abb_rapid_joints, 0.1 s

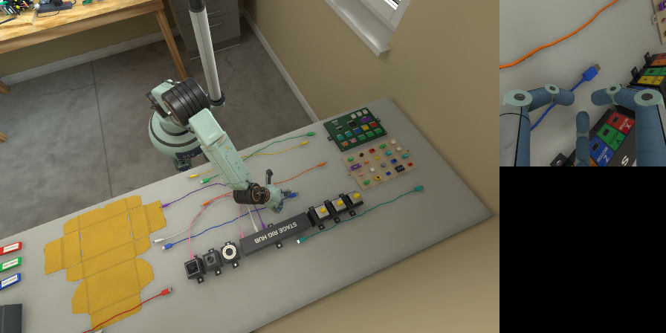R joints -17 38 100 -123 -39 121, 474 301 52, 0 59 -81, 88 39 28, 25, tips 0 -20 132, 18 10 132, -18 11 133. Torso joints 282. Base. Camera 742 89 1019, -42 13 -90, 38 92 -4
MoveAbsJ [-17.2,37.8,99.9,-122.6,-38.8,120.9], vmax, fine, tool0;
g_MoveTo 25.4;
Set_thumb [0.0,-20.4,132.4];
Set_index [17.9,10.1,132.5];
Set_middle [-18.3,10.5,132.6];
Set_torso [281.9];
Set_base [0.0,0.0,0.0];

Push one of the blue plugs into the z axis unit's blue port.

MoveAbsJ [-17.8,38.3,99.6,-122.0,-38.3,120.9], vmax, fine, tool0;
g_MoveTo 25.7;
Set_thumb [0.0,-20.3,132.4];
Set_index [18.1,10.2,132.5];
Set_middle [-19.1,10.9,132.6];
